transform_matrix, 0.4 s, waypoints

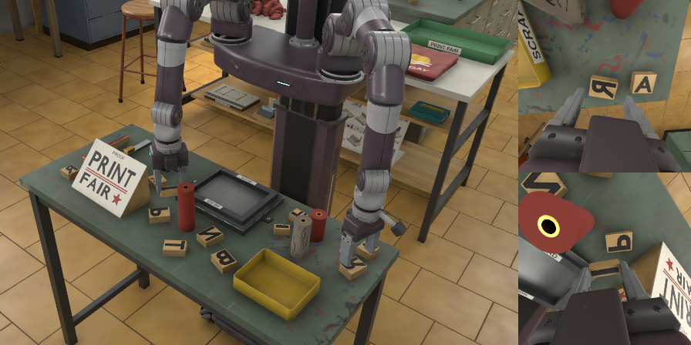R 443 -86 85, 0 0 -100, 80 -60 0, 55. L 333 438 62, 0 1 -100, -95 32 0, 74. Base. Camera 1274 763 937, -69 -46 -56, -59 81 5
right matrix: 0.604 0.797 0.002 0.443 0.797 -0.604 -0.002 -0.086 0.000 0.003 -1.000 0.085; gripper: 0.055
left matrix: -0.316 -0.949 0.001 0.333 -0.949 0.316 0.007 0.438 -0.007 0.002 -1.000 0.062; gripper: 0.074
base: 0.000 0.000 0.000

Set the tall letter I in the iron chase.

right matrix: 0.070 0.998 -0.007 0.360 0.998 -0.070 -0.001 -0.015 -0.002 -0.006 -1.000 0.084; gripper: 0.045
left matrix: -0.316 -0.949 0.001 0.332 -0.949 0.316 0.007 0.438 -0.007 0.001 -1.000 0.062
